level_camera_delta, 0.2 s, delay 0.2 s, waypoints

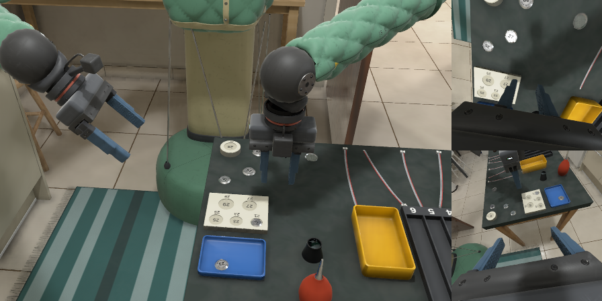R -171 462 648, 70 71 -7, -9 0 -100, 96. L 99 536 628, 0 100 -1, 100 0 -9, 39. Camera 600, 0 61 80, 100 0 0

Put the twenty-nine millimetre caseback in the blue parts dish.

R500499501500499499500 L532500546501501500500
